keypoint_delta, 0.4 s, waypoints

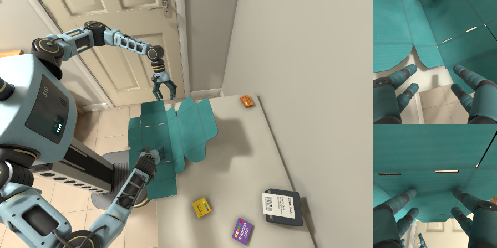R -208 831 298, -9 82 56, -99 -1 -15, 58, tips 19 -38 131, 19 37 132, -19 37 131, -19 -37 131. L -149 773 588, 14 81 -57, -95 27 15, 58, tips 18 37 131, 19 -37 131, -19 -37 131, -19 37 131. Base. Camera 1659, -5 88 48, 100 6 0

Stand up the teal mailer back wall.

R502481519529531422530513503t500500500i500500499m500500500r500500500 L394495421479518544495548576t500500500i500500500m500500500r500500500 B500500500
